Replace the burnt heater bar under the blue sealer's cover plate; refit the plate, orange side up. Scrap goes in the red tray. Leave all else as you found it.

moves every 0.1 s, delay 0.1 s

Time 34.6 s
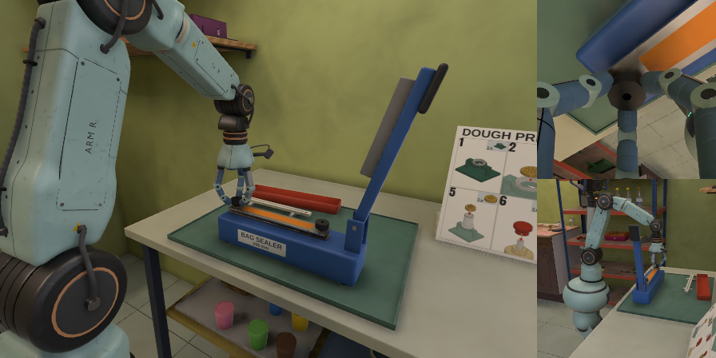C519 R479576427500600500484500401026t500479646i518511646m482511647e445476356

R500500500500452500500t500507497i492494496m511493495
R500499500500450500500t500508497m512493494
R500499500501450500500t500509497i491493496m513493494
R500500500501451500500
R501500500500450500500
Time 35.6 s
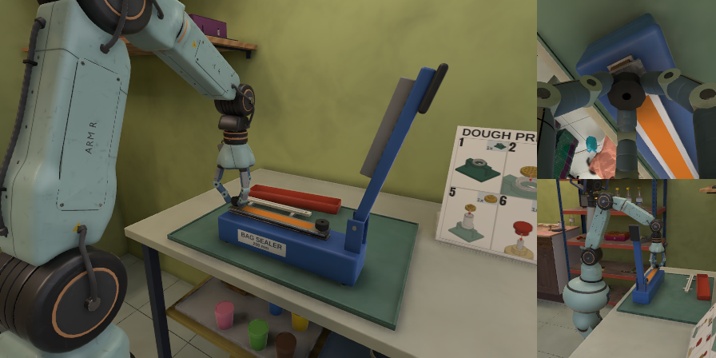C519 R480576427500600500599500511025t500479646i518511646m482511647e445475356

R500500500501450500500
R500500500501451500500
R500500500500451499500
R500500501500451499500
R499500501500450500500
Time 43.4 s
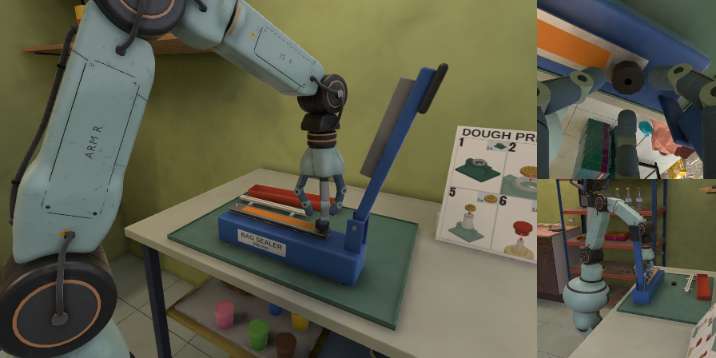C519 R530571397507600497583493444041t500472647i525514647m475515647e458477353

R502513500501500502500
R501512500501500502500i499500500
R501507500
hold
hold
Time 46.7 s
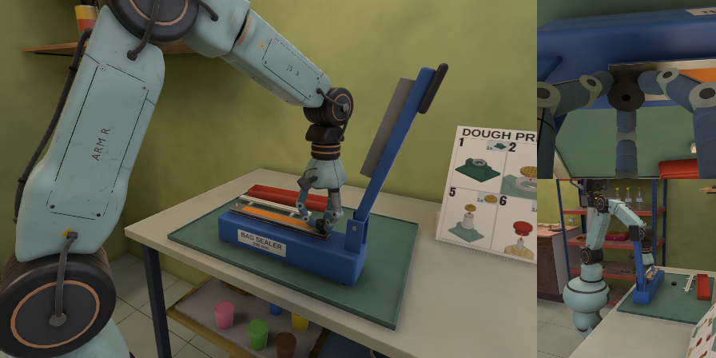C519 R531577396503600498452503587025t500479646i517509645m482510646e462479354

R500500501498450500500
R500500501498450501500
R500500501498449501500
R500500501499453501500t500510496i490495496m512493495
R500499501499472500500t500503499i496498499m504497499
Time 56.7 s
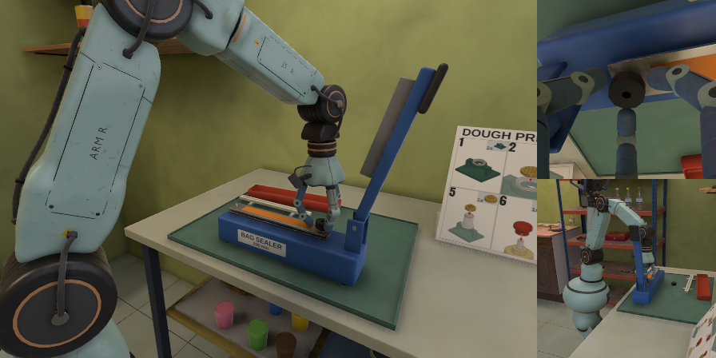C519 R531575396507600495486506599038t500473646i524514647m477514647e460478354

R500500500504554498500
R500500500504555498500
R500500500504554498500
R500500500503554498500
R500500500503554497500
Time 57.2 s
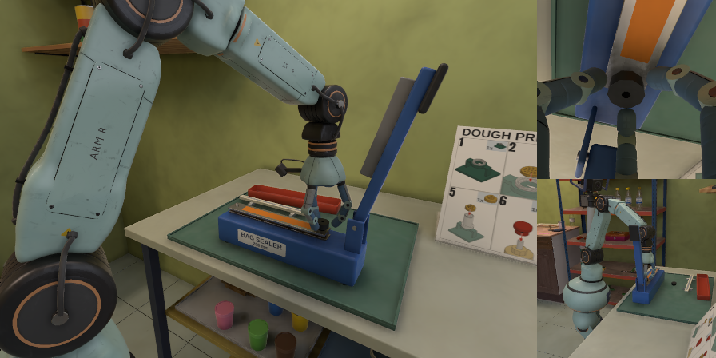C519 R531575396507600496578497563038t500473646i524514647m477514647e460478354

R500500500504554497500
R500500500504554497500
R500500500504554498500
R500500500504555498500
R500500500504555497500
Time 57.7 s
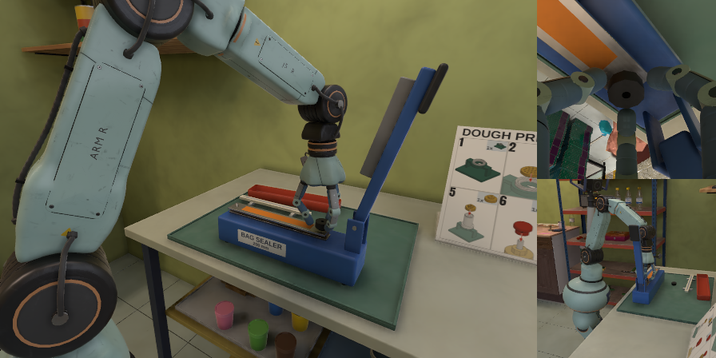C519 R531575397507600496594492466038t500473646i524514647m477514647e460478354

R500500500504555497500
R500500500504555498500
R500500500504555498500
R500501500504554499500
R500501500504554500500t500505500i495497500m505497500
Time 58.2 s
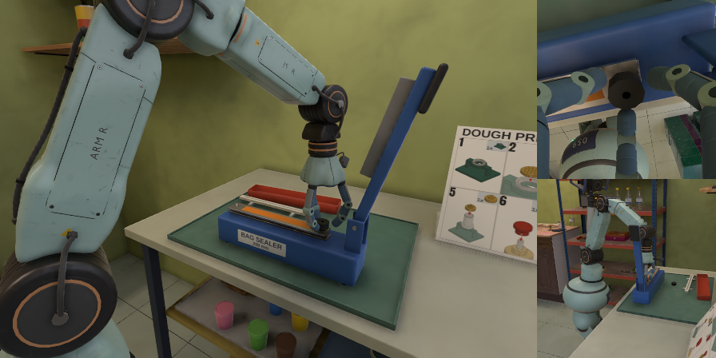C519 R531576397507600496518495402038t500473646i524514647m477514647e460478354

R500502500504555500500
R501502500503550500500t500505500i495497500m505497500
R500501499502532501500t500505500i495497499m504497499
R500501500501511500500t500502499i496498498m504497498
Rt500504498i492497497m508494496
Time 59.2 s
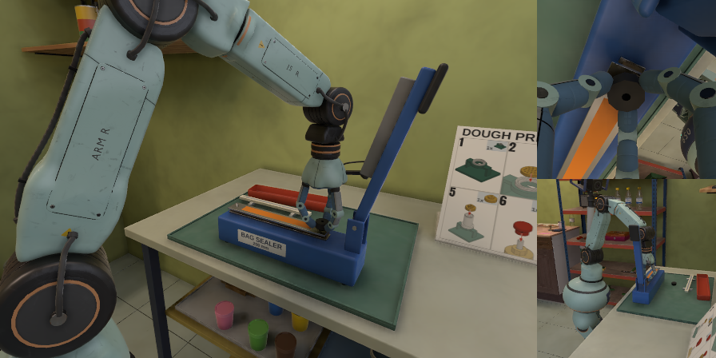C519 R531576396503600498446500416026t500479646i518510646m482511647e461479354

R500500500498447501500i493495497m508495496
R500500500498446501500t500506498i492494496m510494495
R500499501498445501500t500507497i491494495m511494494
R500499500498445502500i490493495m511493494
R500500500499446502500
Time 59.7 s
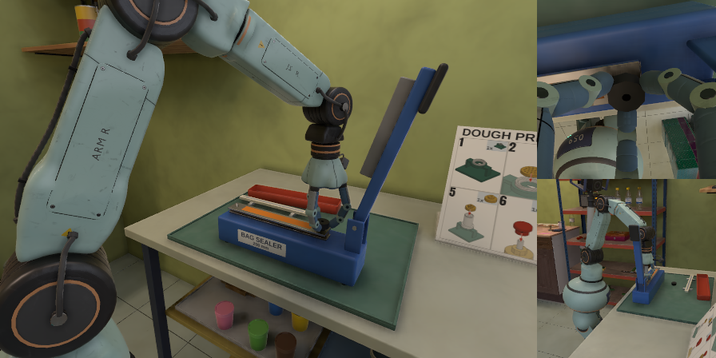C519 R531576396503600497543496410026t500479646i518510646m482511646e461479354

R500500500499445501500
R500499500498445501500
R499499500498446501500
R500500500498445501500
R500500500498445501500
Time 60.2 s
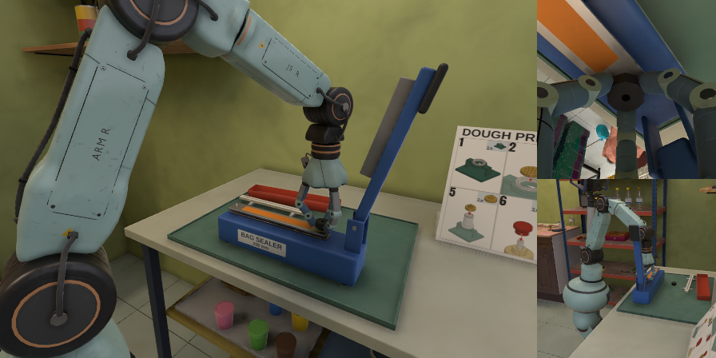C519 R531576396503600498600497491025t500479645i518510646m482510646e461479354

R500499500498446501500i492493496m512494495
R500499500498445501500
R500500500498445501500
R500500500498445501500
R500499500498445501500
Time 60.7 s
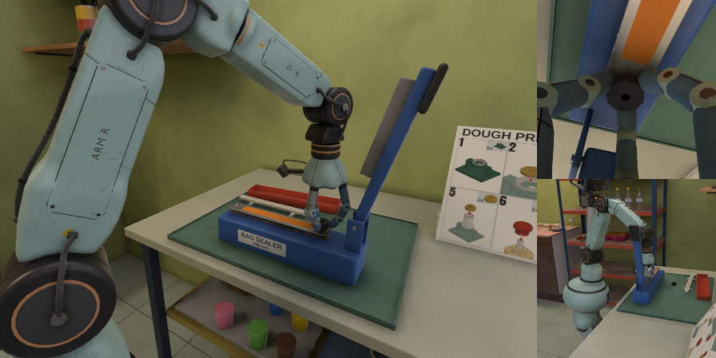C519 R531576397503600498559500581025t500479646i518509646m482511647e461479354

R500500500498445501500
R500500499498445501500
R500499499498446501500
R500500500498445501500
R500500500498446501500
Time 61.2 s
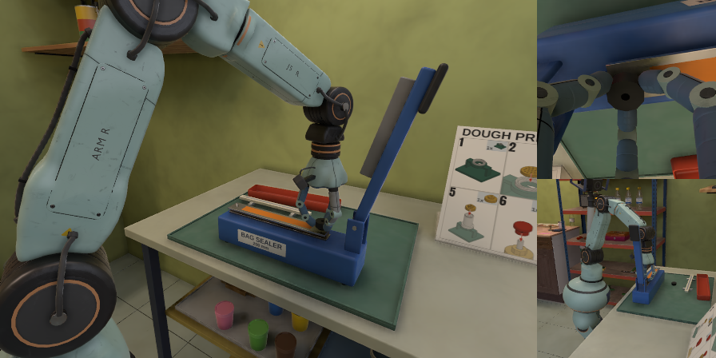C519 R531576397503600498460503592025t500479646i518509646m483511647e461479354

R500499499498446501500
R501500500498446501500
R501500500498446501500
R501499500499449500500t500506498i493496497m508495496
R501500500500469500500t500502499i497498499m503498499
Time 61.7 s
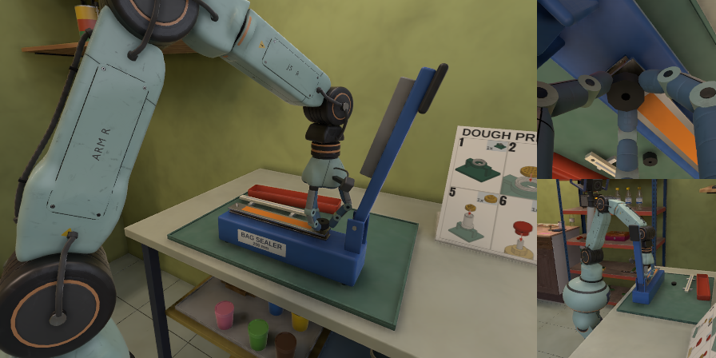C519 R531576397503600497401503514025t500479646i519509646m483511646e462479354

R501500500500489500500t500499500i501500500m499500500
Rt500497500i503501500m497501500
Rt500496500i503501500m497502500
R500500500t500497500
Rt500499500
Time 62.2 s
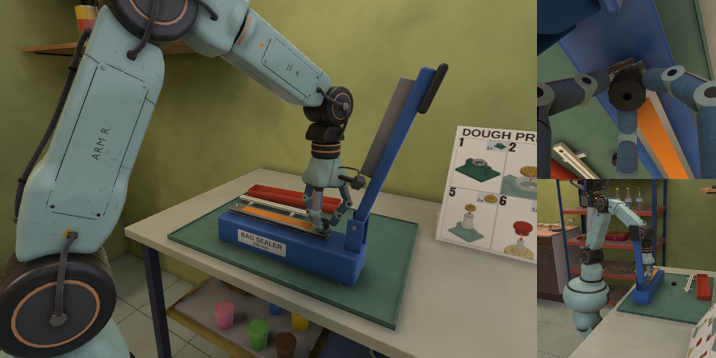C519 R531576397503600498400503495033t500475646i522511646m480513647e461479354

Ri501501500m497501500
Rt500499500i501502500
Ri501502500
Rt500498501
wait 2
R500499500500523498500
R500499500500546497500
R499498500501553496500
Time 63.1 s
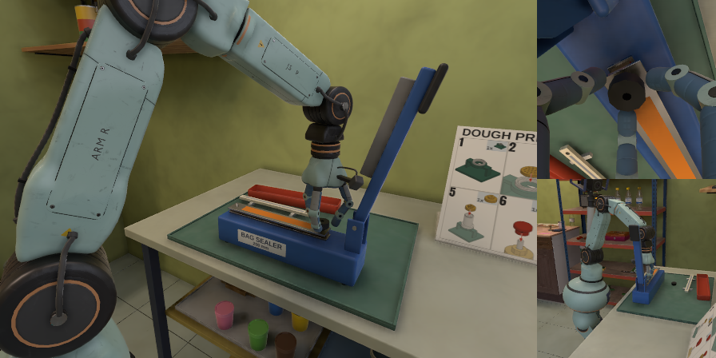C519 R531576397504600498401504510038t500473647i523513646m477514647e461478354

R500498500502553496500
R500499500502554497500
R500500500503555497500
R500500500504555497500
R500500500504554498500
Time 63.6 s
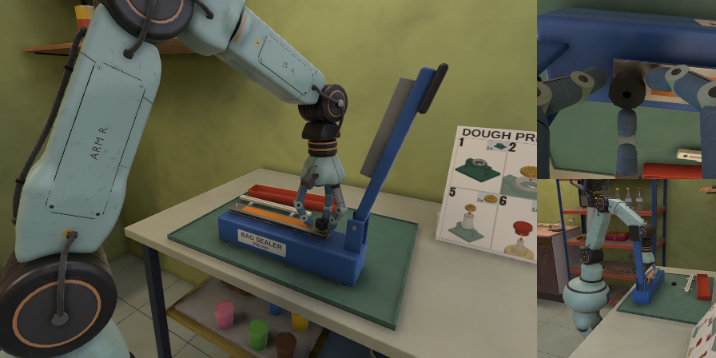C519 R531575396507600495457507590038t500473647i523513646m477514647e460478354

R500500500504554498500
R500500500504555498500
R500500500504554498500
R500500500503555497500
R500500500503554497500
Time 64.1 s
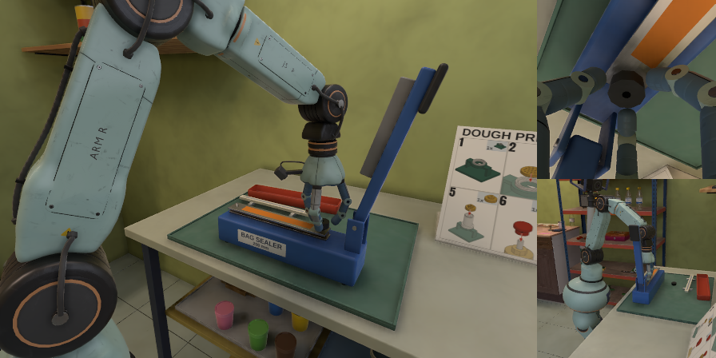C519 R531575396507600496555500584038t500473647i523513646m477514647e460478354

R500500501504554498500
R500500500504555498500
R500500500504554497500
R500500500504555497500
R499500500504554498500
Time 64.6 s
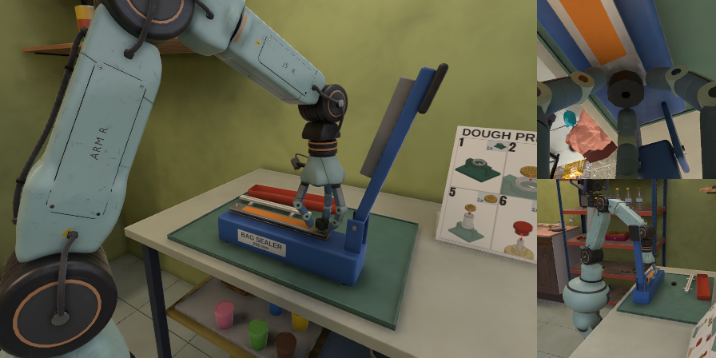C519 R531575397507600495600493496038t500473647i523513646m477514647e460478354

R500500500504554498500
R500500500504554497500
R500500500504555497500
R500500500504554498500
R500501500504554499500
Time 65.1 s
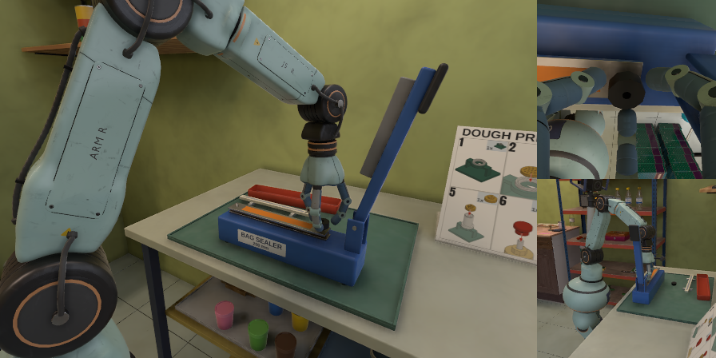C519 R531575397507600496547493412038t500473647i523513646m477514647e460478354

R500501500504554500500t500506500i496498500m505497500
R501502500504555501500
R501502499503551501500t500506500m505497500
R500501499502532500500t500505500i496498500m504497500
R500500500t500501500i499499501m501499500
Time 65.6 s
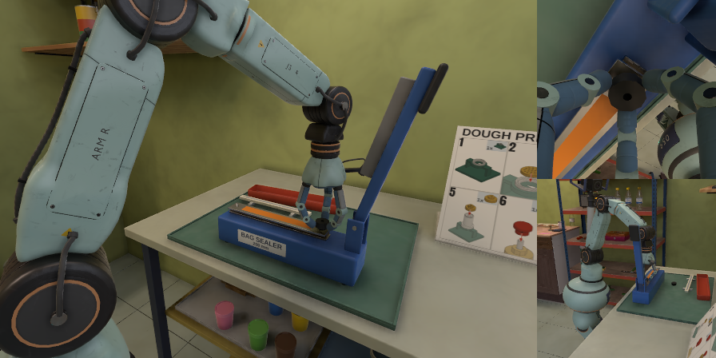C519 R531576396503600497451499413029t500478647i520511646m481512647e461479354

Rt500504498i496498498m505496497
Rt500507496i491496496m509494495
R500501500500500500500t500510496i488494494m512492494
R500500500t500509496
R500500500500496500500
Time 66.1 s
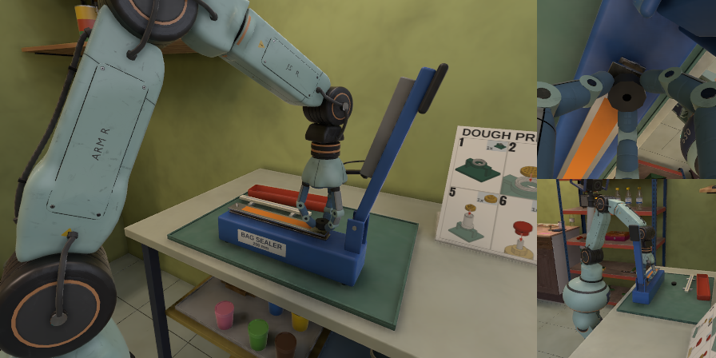C519 R531576396503600498442500418026t500480646i519510646m483511646e461479354

R500500500499477501500i489495495
R500500500498457501500
R500500500499448501500
R500499500499446501500
R500499500498446501500
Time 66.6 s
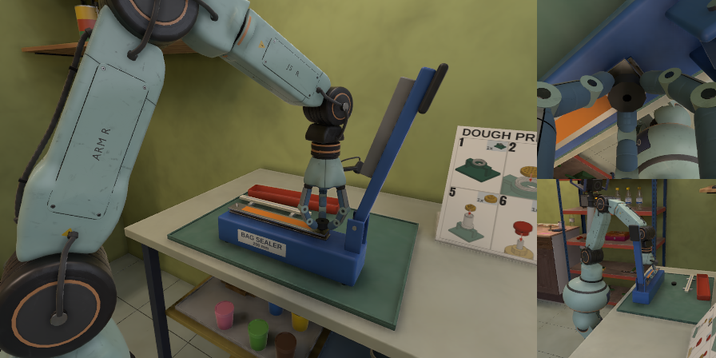C519 R531576397503600498493498400025t500480646i518511646m482511646e461479354

R500500500498445501500
R500500500498445501500
R500499500498446501500
R500500500498445501500
R500500499498446501500
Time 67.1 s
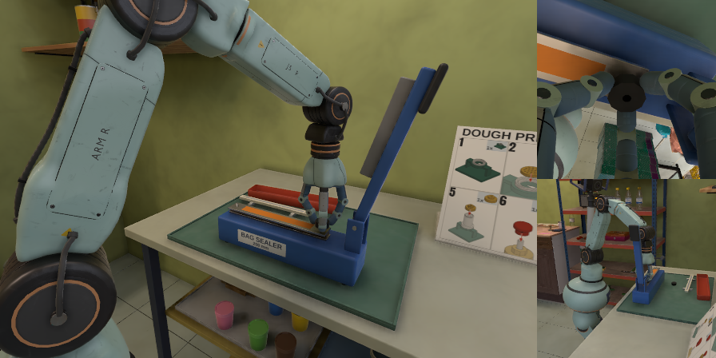C519 R531576397503600498582496443025t500480646i518511646m482511647e461479354

R500500499498445502500
R500500500498445502500
R501500500498446501500
R501500500499447501500
R500500500498445501500i491494496m513494494
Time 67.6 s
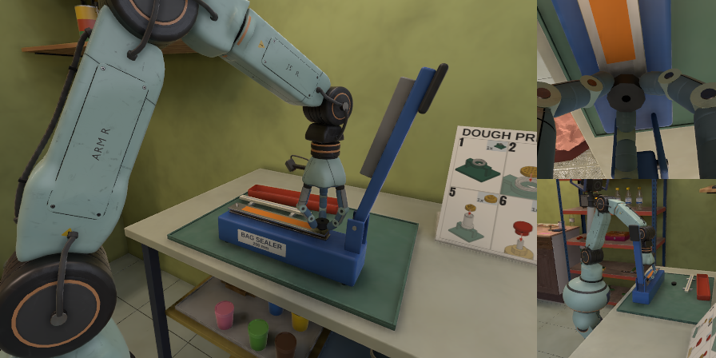C519 R531576397503600498592498540025t500480646i518511645m482510647e461479354

R501500500498446501500
R501500500498445501500
R501500500498446501500
R501500500498447501500
R501500500498445501500
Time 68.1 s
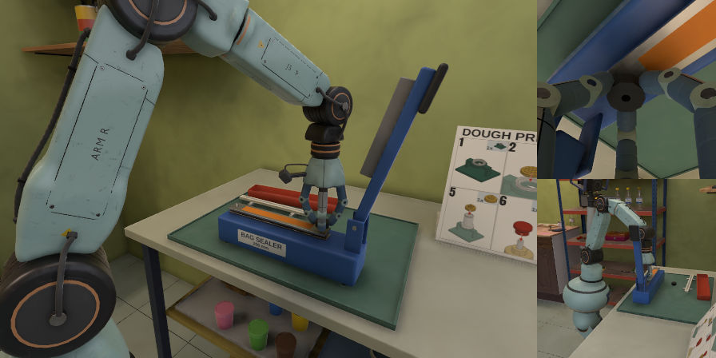C519 R531576396503600498512502599025t500479646i518510645m482510647e461479354

R500500500498445501500
R500500500498446501500
R501500501498446501500
R500500501498446501500
R500500500498446501500
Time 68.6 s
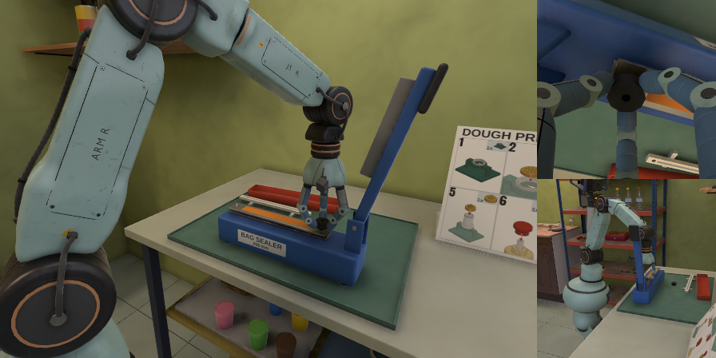C519 R531576396503600498421504561025t500480646i518510646m482511647e461479354

R500500500499449501500
R500499500499468501500
R500498500
R500498500500499500500i490496496m512493494
R500499500
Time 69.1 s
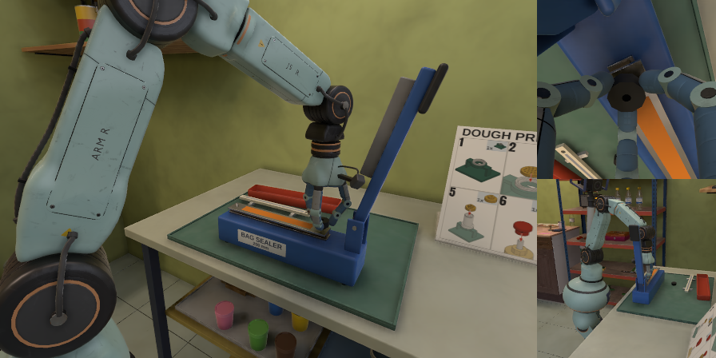C519 R531576396503600498400503497025t500480646i519510646m483511647e461479354

hold
R500500500500500500500
R500499500
R499494501
R496490503500502500500
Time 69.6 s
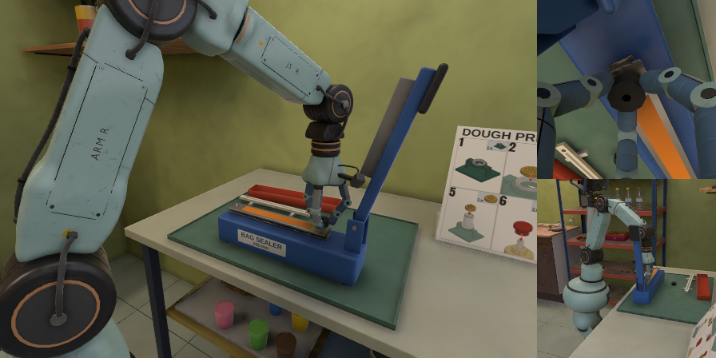C519 R531575396503600498400503497025t500480646i519510646m483511647e461478354

R488491508500509500500
R481494514501515500500
R484496521501517500500
R492498527500518501500
R503500533500518501500
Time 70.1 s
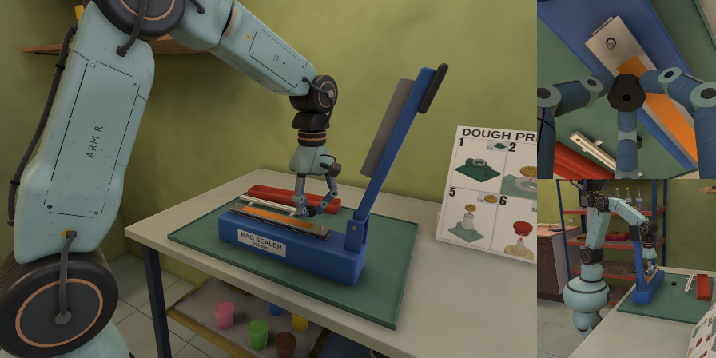C519 R524571404503600498402503519025t500480646i519510646m483511647e457477354

R510500537501518500500
R511501538501518500500
R510503535501517501500
R509509531501517500500
R508515525501518500500i489496496m512492494
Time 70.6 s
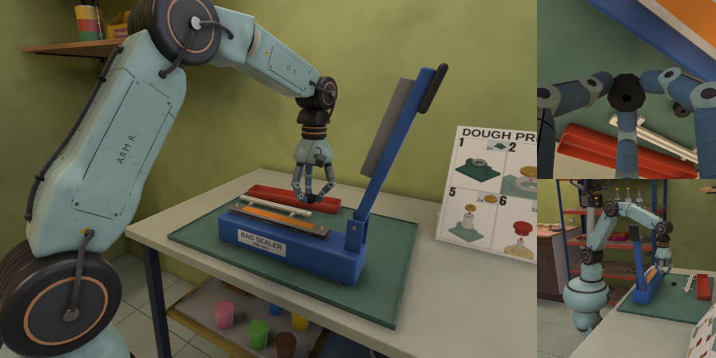C519 R528572424501600497414502551025t500480646i519510646m483511647e466485366

R505522518501518500500
R504528511500518500500
R502534506500518500500
R501537502501517500500
R500532500501516500500
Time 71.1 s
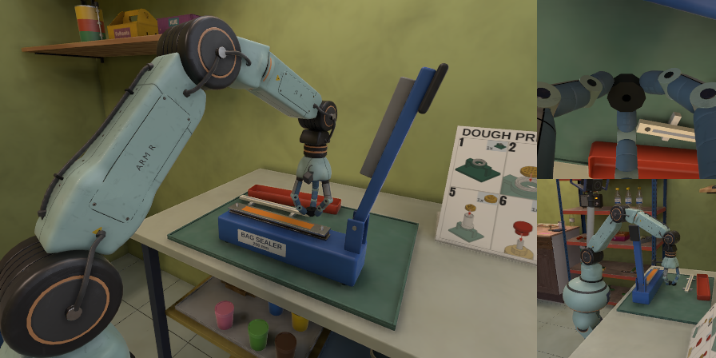C519 R530587431500600497436502577025t500480646i518511646m482510647e472492374

R500525500500513500500
R500517500500507500500
R500513500500503500500
R500510500
R500509500t500506498i492497497m509494496
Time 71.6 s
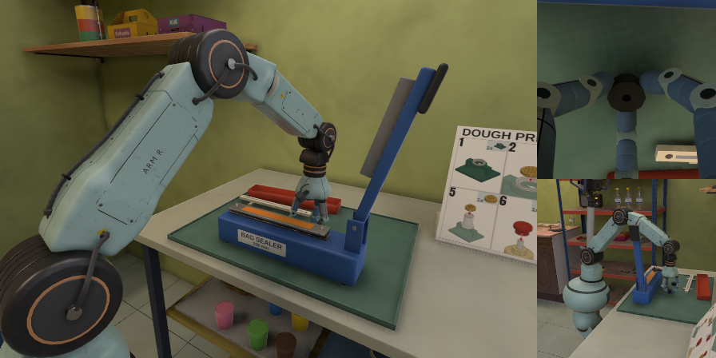C519 R530598431499600498450502586025t500480646i518511646m482510647e475496377

R500505500t500502499i497499499m503498499
R500502500t500499500i501501500m499501500
Rt500497500i503502500m498502500
Rt500495500i504503500m496502500
Rt500493500i506503500m494504499
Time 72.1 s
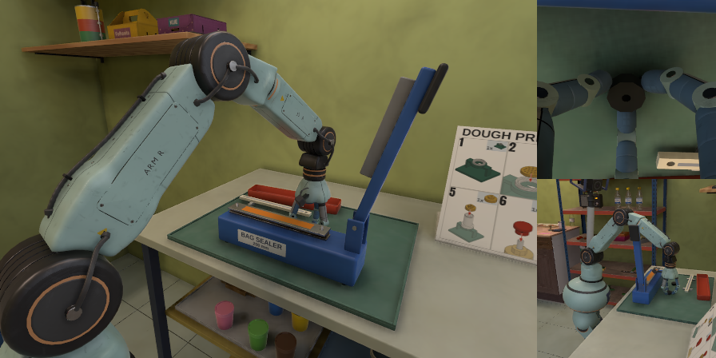C519 R530600431500600498450502586030t500477647i520512646m480512647e475497377

Rt500495500i504502500m495503499
Rm497501500
hold
hold
R500492500
R500485500500501500500
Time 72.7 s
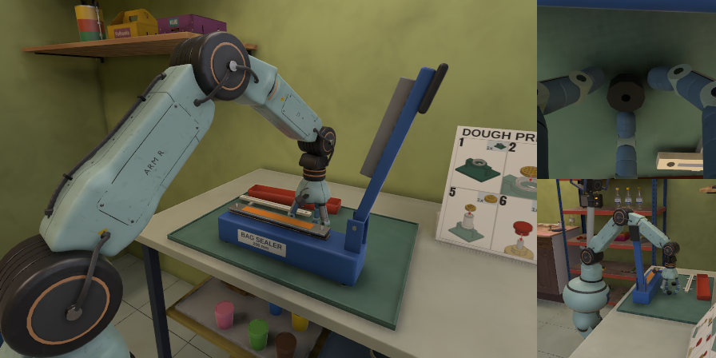C519 R530600431499600498449502586041t500471647i525514646m475514647e475497377

R500480500500506500500
R500477500500511500500t500494500i506503500m495503500
R500474500500515500500t500488500i511506500m490506500
R499472499500517499500
R498472499501518499500
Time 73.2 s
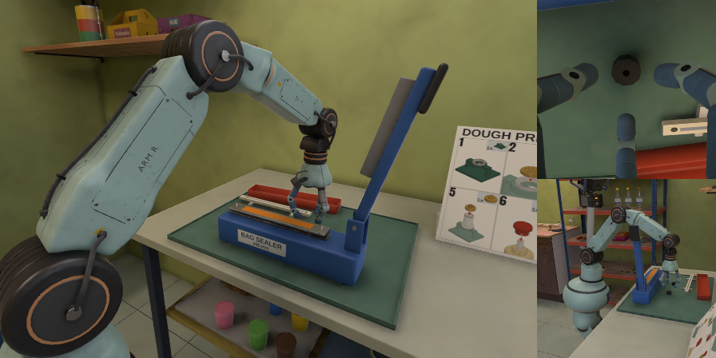C519 R530588431499600498466502594057t500463647i531518646m469518647e473494375

R496474498501518500500
R494478495500518500500
R490482493500518500500
R486487491500517500500
R484491489500517500500
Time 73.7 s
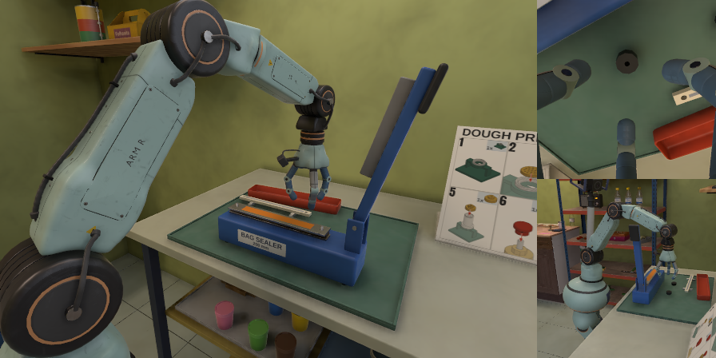C519 R526575428500600499500501600065t500459647i535520646m465520647e468488370

R480495487500518500500
R477498485500517500500
R475499483500517501500
R475500483500517501500
R477500484500518500500
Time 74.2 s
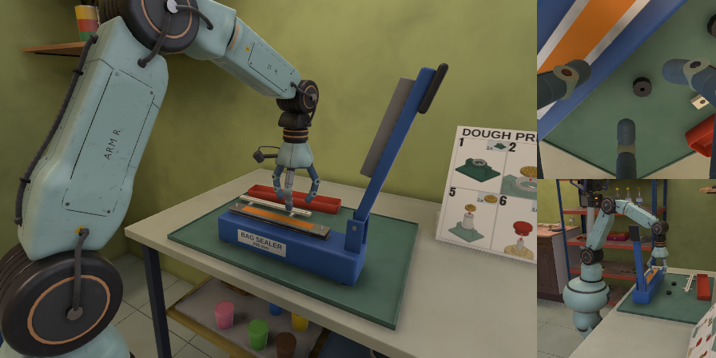C519 R515573420500600500533500594065t500459647i535520646m465520647e459481362

R479501486500517500500
R484505490500511500500
R491509494500505500500
hold
R499502500
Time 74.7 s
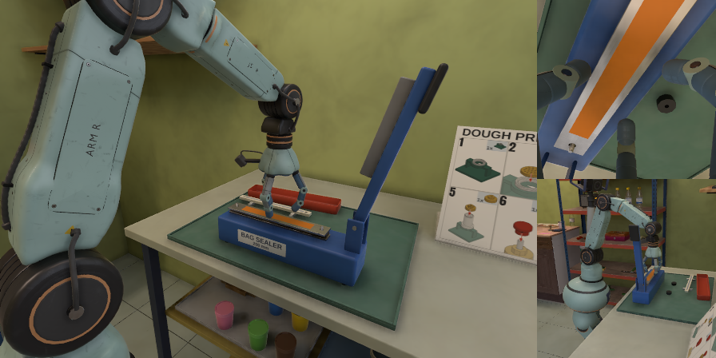C519 R506576414500600500552500585065t500459647i535520646m465520647e452477355

hold
R500500500
R501501500
R501505500
R501510500
R501512500
